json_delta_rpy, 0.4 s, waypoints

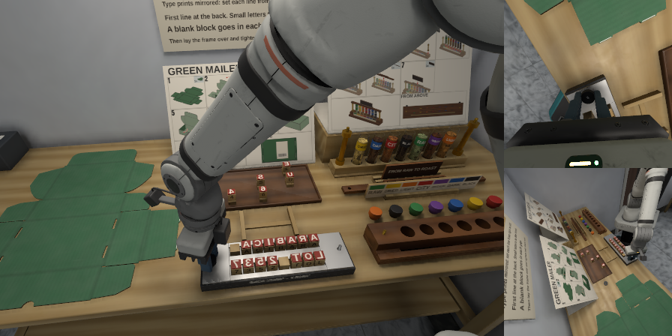R 515 136 45, 0 0 -100, 60 -80 0, 24. Base. Camera 226 261 521, 60 -49 -63, -64 -77 -1

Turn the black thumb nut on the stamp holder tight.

{"arm": {"position": {"x": 0.3, "y": 0.0, "z": -0.1}, "rotation": {"roll": 0.0, "pitch": 0.0, "yaw": 24.4}, "grip": 0.32}, "base": {"forward": -0.2, "left": 0.0, "turn_left": 0.0}}
